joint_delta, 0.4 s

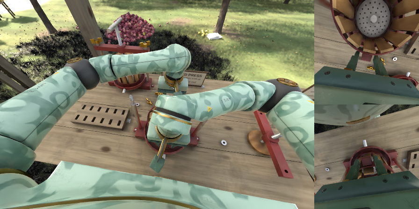R joints 83 10 -88 130 -143 122 77, 254 -3 977, 2 0 -100, 0 100 0, 42. L joints 84 11 -82 91 117 -118 -62, 456 -2 972, 1 0 -100, -1 100 0, 42. Torso joints 341. Base. Head 9 54. Camera 138 11 1367, 58 9 -81, 15 -99 0

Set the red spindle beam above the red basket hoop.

R585553606531624545417500 L546557526492566468456500 B500500500 E499500
